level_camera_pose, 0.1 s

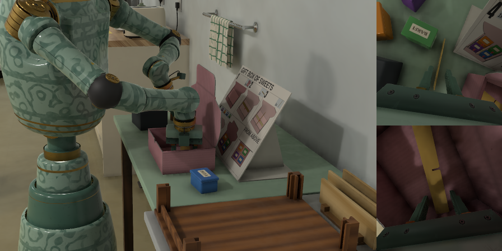R -4 616 1580, 0 99 14, 100 0 -2, 51. L -28 562 1868, 38 91 18, 42 0 -91, 30. Base. Camera 1412, 0 30 95, 100 -1 0
R499654645500599514600500498051 L493641717538591518542500409030 B500500500

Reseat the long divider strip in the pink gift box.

R499655645500599514600500498011 L493641717538591517542500409030
